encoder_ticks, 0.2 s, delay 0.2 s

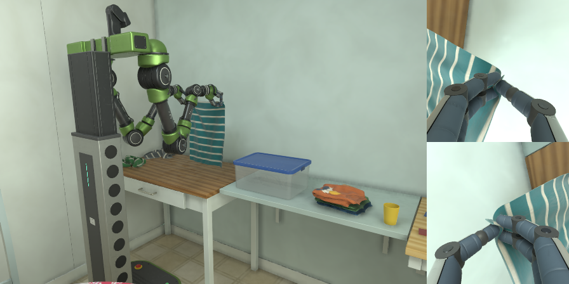R joints -14 16 131 -27 -57 -156, 649 -153 1256, 80 -1 -60, -58 22 -78, 0, tips 0 -6 141, 12 7 143, -12 6 144. L joints -16 16 130 -27 -57 -156, 652 136 1256, 80 -1 -60, 59 20 78, 0, tips 0 6 145, 12 -5 147, -12 -5 147. Torso joints 677. Base. Camera -864 -1376 1400, 75 64 -20, 65 -76 -2
1890,2227,3542,1740,1396,279,0,0,-6,141,12,7,143,-12,6,144,1871,2234,3531,1737,1399,276,0,0,6,145,12,-5,147,-12,-5,147,677,0,0,2048

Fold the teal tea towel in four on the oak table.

1904,2177,3526,1741,1400,305,0,0,10,132,12,-6,137,-12,-7,137,1854,2190,3506,1715,1399,308,0,0,-21,129,12,17,135,-12,17,135,678,0,0,2048
